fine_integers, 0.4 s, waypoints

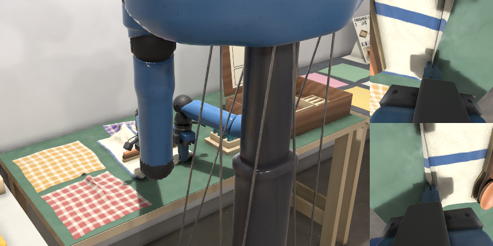R 396 -95 817, 2 0 -100, 100 1 2, 3. L 401 62 817, 2 0 -100, -100 0 -2, 3. Base. Camera -855 792 1678, 74 -53 -42, -59 -81 -1
39563,-9485,81718,22024,22192,176,253,40129,6235,81725,-22076,22078,-199,271,0,0,0

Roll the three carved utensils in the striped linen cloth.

36727,-9520,81699,21997,22159,368,321,37294,6264,81695,-22036,22054,-433,326,-12,-16,-4
